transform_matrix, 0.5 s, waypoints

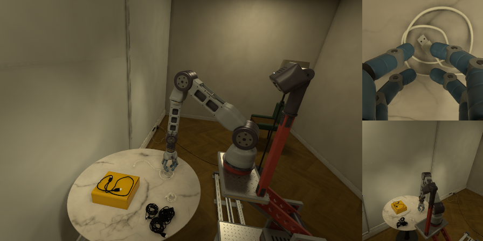R 632 -142 46, -1 -2 -100, 89 46 -2, 18, tips 18 -17 146, 18 17 146, -18 17 146, -18 -17 146. Base. Camera 499 826 835, 8 -92 -39, -99 -13 9
matrix: -0.460 0.888 -0.007 0.632 0.888 0.460 -0.025 -0.142 -0.019 -0.017 -1.000 0.046; gripper: 0.018; thumb: 0.018 -0.017 0.146; index: 0.018 0.017 0.146; middle: -0.018 0.017 0.146; ring: -0.018 -0.017 0.146
base: 0.000 0.000 0.000

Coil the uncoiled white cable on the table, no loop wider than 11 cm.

matrix: -0.998 -0.066 0.000 0.635 -0.066 0.997 -0.050 -0.135 0.003 -0.050 -0.999 0.046; gripper: 0.017; thumb: 0.018 -0.017 0.147; index: 0.018 0.016 0.146
